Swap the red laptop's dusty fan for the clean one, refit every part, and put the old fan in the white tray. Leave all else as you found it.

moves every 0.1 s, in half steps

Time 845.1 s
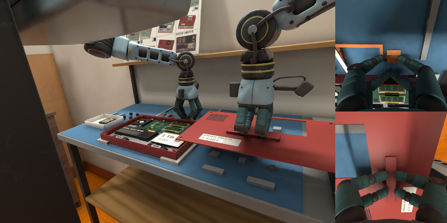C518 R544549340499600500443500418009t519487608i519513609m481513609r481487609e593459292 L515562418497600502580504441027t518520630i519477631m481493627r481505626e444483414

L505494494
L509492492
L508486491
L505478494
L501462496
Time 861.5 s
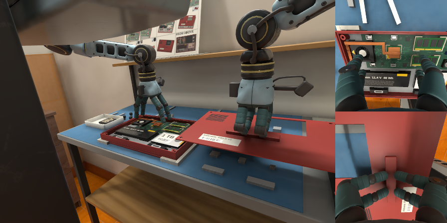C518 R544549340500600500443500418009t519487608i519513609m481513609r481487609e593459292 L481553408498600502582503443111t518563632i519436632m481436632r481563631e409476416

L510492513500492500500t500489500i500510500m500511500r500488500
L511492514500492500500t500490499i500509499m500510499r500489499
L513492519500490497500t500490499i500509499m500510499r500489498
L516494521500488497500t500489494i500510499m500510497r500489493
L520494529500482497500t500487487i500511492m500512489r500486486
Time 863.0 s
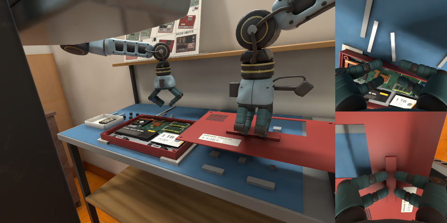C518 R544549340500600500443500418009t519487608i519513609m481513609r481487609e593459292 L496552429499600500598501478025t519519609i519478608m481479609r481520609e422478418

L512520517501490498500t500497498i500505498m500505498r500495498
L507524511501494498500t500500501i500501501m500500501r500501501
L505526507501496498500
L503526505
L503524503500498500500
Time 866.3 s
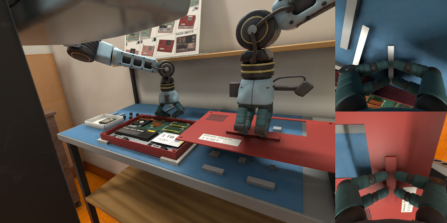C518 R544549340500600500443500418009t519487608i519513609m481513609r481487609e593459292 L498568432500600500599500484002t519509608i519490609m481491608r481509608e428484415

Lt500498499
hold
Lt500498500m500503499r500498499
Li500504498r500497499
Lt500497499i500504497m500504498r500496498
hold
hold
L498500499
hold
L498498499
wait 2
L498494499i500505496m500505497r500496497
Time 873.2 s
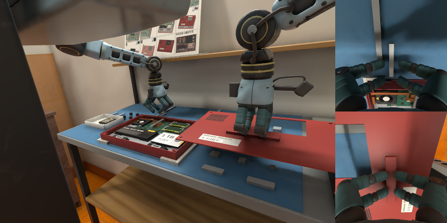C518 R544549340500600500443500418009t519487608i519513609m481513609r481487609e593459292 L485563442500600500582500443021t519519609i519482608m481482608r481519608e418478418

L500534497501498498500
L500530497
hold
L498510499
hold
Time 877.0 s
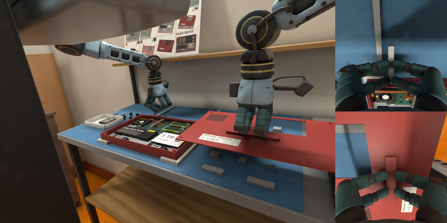C518 R544549340499600500443500418009t519487608i519513609m481513609r481487609e593459292 L485560442501600501583500444001t519508608i519491608m481491608r481508608e417477418

L462452436499502502500
L449472414
L440488402
L443500402
L447508410
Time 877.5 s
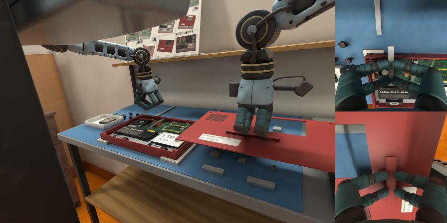C518 R544549340500600500443500418009t519487608i519513609m481513609r481487609e593459292 L476554427500600501582500443001t519508608i519491608m481491608r481508608e404473416

L462520436
L478528461
L491524482
L498514493
hold
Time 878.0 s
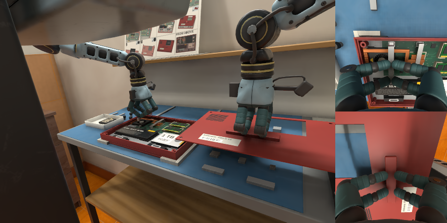C518 R544549340500600500443500418009t519487608i519513609m481513609r481487609e593459292 L471558419500600500582500443001t519508608i519491608m481491608r481508608e400474414

hold
hold
L498514499
L500528500
L500532500
L500528497
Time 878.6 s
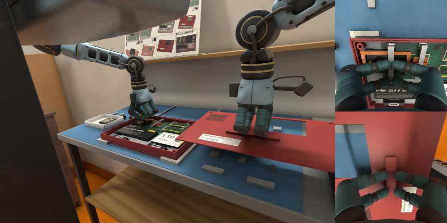C518 R544549340500600500443500418009t519487608i519513609m481513609r481487609e593459292 L471562419500600500582500443001t519508608i519491608m481491608r481508608e401475414

L500520497
L500514497
L498510499
L498512499e506500502
Le505498504
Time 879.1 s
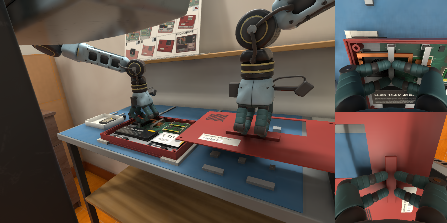C518 R544549339500600500443500418009t519487608i519513609m481513609r481487609e593459292 L471564419500600500582500443001t519508608i519491608m481492608r481508608e402476414

L498512499
hold
L498510499
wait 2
L498504499t500499500i500502499m500503499r500498499
L498500499t500500501i500500501m500500501r500500501
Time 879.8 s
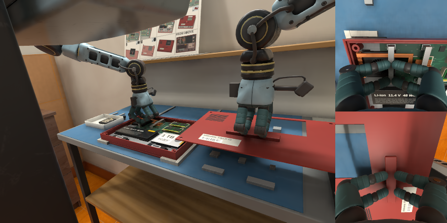C518 R544549339500600500443500418009t519487608i519513609m481513609r481487609e593459292 L471564419500600500582500443001t519508607i519491607m481491607r481508607e402476414

L498498499t500502500i500498500m500498500r500502500
L498496499t500505500i500495500m500495500r500505500
Lt500511500i500489500m500489500r500511500
R496498499 L498492499t500509501i500490501m500491501r500509501
R482498509 L498488499t500506501r500507501
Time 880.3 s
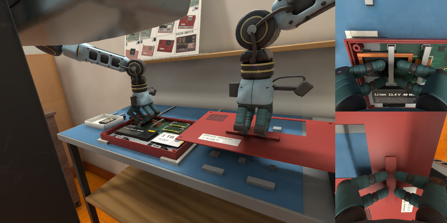C518 R544549340500600500443500418009t519487608i519513609m481513609r481487609e593459292 L471564419500600500582500443018t519517608i519483608m481483608r481517608e402475414

R465500523 L498482499i500497501m500497501r500503501
R444502540 L498464499r500502501
R426502553 L498442499m500499501
R411502562e463524615 L497412500
R400502568 L491394505
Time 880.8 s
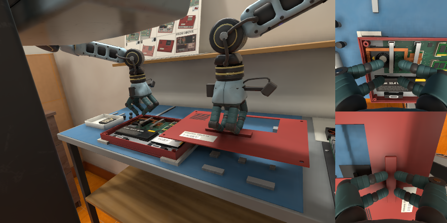C518 R532550349500600500443500418009t519487608i519513609m481513609r481487609e589463307 L471553419500600500582500443023t519519609i519480609m481480609r481520609e400472414

R396504570 L461410525
R395504572 L431440550
R394502573 L411472564
R394502573 L412490567
R394502573e414522587 L429504553
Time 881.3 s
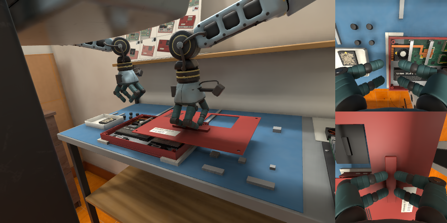C518 R510551364500600499443500418009t519487608i519513609m481513609r481487609e576469330 L457543429500600500582500443023t519519609i519480609m481480609r481520609e388463410

R397504573 L450508536
R397502573 L472508518
R397502573
R402502570
R409502565
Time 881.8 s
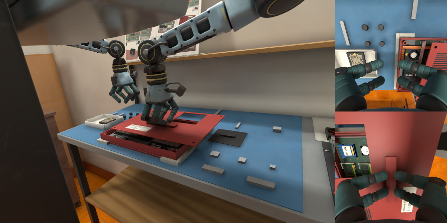C518 R490553380500600499443499418009t519487608i519513609m481513609r481487609e556474344 L452545433500600500582500443023t519519609i519480609m481480609r481520609e385462408

R422506555
R436510543
R459518528
R479524516
R492520506
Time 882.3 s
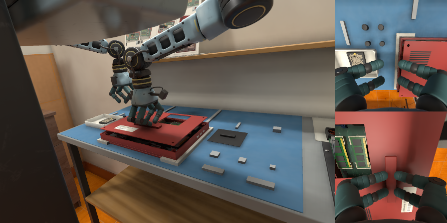C518 R479556387500600500443500418009t519487608i519513609m481513609r481487609e541477349 L452545433500600500582500443023t519519609i519480609m481480609r481520609e385462408

R499510502503500500500
hold
hold
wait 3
L503498497
L504498495
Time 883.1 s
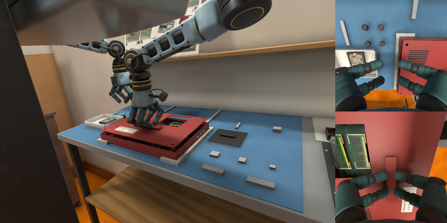C518 R479557388500600500443500418009t519487608i519513609m481513609r481487609e541478349 L452545433500600500582500443023t519519609i519480609m481480609r481520609e385462408

hold
hold
hold
R500508497 L500498497
R501518498499500502500
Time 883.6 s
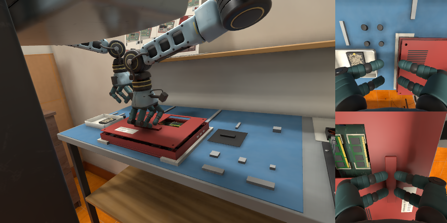C518 R479558388500600500443500418009t519487608i519513609m481513609r481487609e540478349 L453545433500600500582500443023t519519609i519480609m481480609r481520609e386462408

R501520498
R501518498
R500514497
R500512497
R500510497
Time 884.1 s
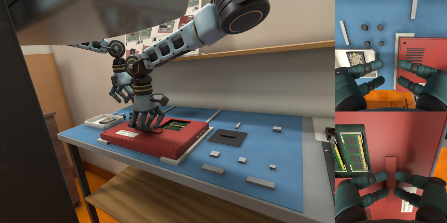C518 R479561388499600500443499418009t519487608i519513609m481513609r481487609e539479348 L453544433500600500582500443023t519519609i519480609m481480609r481520609e386462408

R500514497
R500516497
R500518497
Rt500516486i500478478m500478478
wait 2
Lt500502503i500498503m500498503r500502503
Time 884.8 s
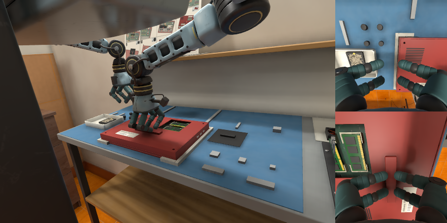C518 R479561388499600500443499418009t519487608i519513608m481513609r481487609e539480348 L453544433500600500582500443023t519519609i519480609m481480609r481520609e386462408

Lt500512513i500489513m500489513r500511513
Lt500527521i500472521m500472521r500528521
Lt500536519i500461519m500461519r500539519
Lt500533509i500466510m500466510r500534510
Li500478502m500478502r500522502
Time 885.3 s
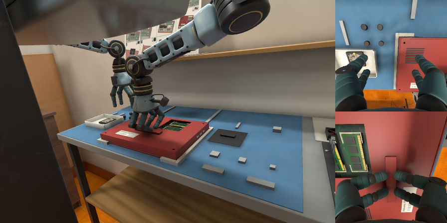C518 R479561388499600500443499418009t519487608i519513608m481513609r481487609e539480348 L453544433500600500582500443104t519561632i519440632m481440632r481560632e386462408

Lt500509499
hold
hold
R500510497t500509494i500487490m500487490r500513490 Lt500488500i500513500m500512500r500488500
R500504497t500500501i500499500m500499500r500499500 Li500513500m500512500
R500500497t500498500i500502500m500502500r500498500 Lt500489500i500512500m500511500r500489500
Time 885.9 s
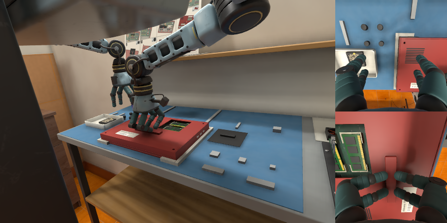C518 R479561388499600500443499418009t519487608i519513609m481513609r481487609e539480348 L453545433500600500582500443097t519557632i519443631m481442632r481557632e386462408

R500498497t500495500i500505500m500505500r500495500 Lt500490499i500511499m500510499r500489499
Rt500493500i500507500m500507500r500493500 Lt500489500i500511500m500511500r500489500
Ri500507500m500507500 Lt500489500i500512500m500511500r500488500
Ri500504500m500504500r500497500 Lt500488500i500512500m500511500r500488500
R501498496t500499501 Lt500489500i500512500m500511500r500488500
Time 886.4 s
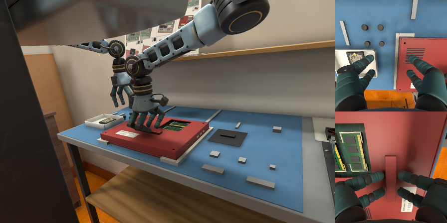C518 R479561388499600500443499418023t519480608i519520608m481520609r481481608e539480348 L452545433500600500582500443069t519542631i519457631m481456631r481543631e385462408

R501496496 Lt500488500i500512500m500511500r500488500
Lt500488500i500512500m500512500r500488500
R501490498 Lt500488500i500512500m500512500r500488500
R504484498 Lt500494500i500511500m500512500r500489500
R517470495 Lt500494500i500505500m500506500r500494500
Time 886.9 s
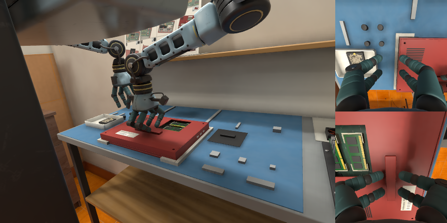C518 R479559388499600500443499418024t519480609i519520609m481520609r481480609e540479348 L453545433500600500582500443031t519523631i519476631m481474632r481525631e386462408

R536458491 Lt500497500i500504500m500506500r500496500
R577460485 Lt500493498i500509497m500509497r500491497
R616470478 Lt500499500i500502500m500503500r500498500
R645482474
R659488470 Li500497501m500498501
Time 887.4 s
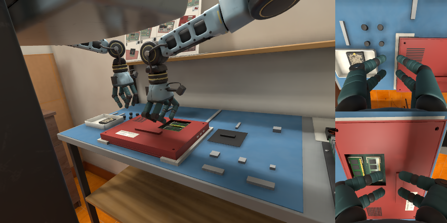C518 R495553385499600500443500418024t519480609i519520609m481520609r481480609e556474344 L453545433500600500582500443021t519519631i519482631m481481631r481518631e386462408

R665494469
R665500469
R665506469
R659514470e577478418
R635526473500500497500e555482436
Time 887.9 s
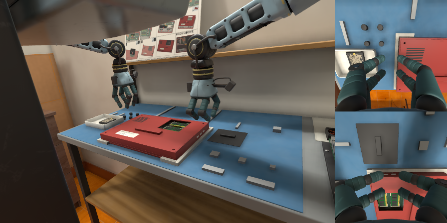C518 R528553380499600500443500418024t519480609i519520609m481520609r481480609e577469328 L453545433500600500582500443023t519520631i519480631m481480631r481519631e385462408

R603536481e534496453
R563546487
R530548491
R512536494
R503520497
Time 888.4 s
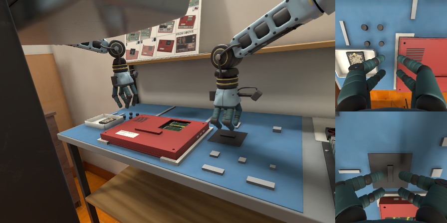C518 R541561377500600500443500418024t519480609i519520609m481520609r481480609e581470322 L453545433500600500582500443023t519520631i519480631m481480631r481519631e385462408

hold
hold
hold
R501516498
R501532498
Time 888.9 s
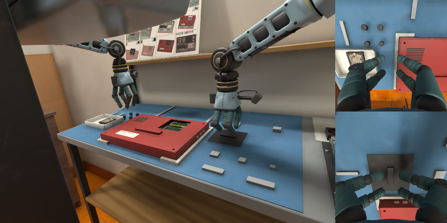C518 R542564377500600500443500418024t519480609i519520609m481520609r481480609e580471322 L453545433500600500582500443023t519520631i519480631m481480631r481519631e385462408

R501538498
R498532499
R500520500
hold
hold
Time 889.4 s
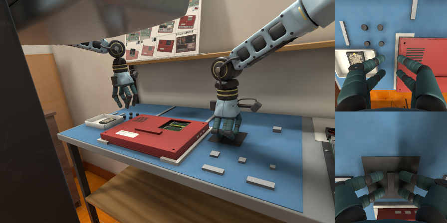C518 R542569378500600500443500418024t519480609i519520609m481520609r481480609e579474323 L453545433500600500582500443023t519520631i519480631m481480631r481519631e385462408

hold
Rt500505500i500496501m500495501r500504501
hold
Rt500505499i500495500m500495500r500505500
Rt500505500i500495500m500495500r500505500
Rt500505500i500495500m500495500r500505500
